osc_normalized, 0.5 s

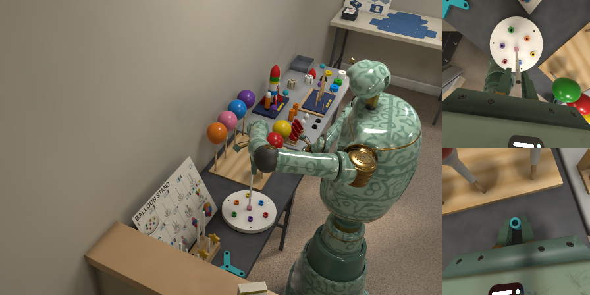R 314 -330 27, 64 -10 -76, -15 -99 0, 19. L 432 82 272, -1 -1 -100, 36 -93 0, 22. Base. Camera 161 1460 1497, 23 -75 -62, -95 -32 4

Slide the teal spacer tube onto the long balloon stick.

[0.002, -0.003, -0.004, 0.002, 0.004, 0.000, 1.00, 0.003, -0.001, 0.118, 0.000, 0.000, 0.000, 0.60, 0.000, 0.000, 0.000]
